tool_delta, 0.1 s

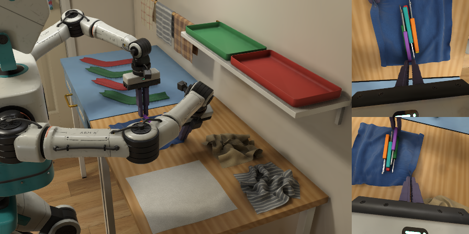R 26 754 1181, -20 86 46, 90 -2 43, 4. L -122 740 1319, 0 100 0, -88 0 -47, 10. Base. Camera 1554, 0 50 87, 100 0 0

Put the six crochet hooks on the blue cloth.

R500500500500500500502 L499503501499500499495 B500500500
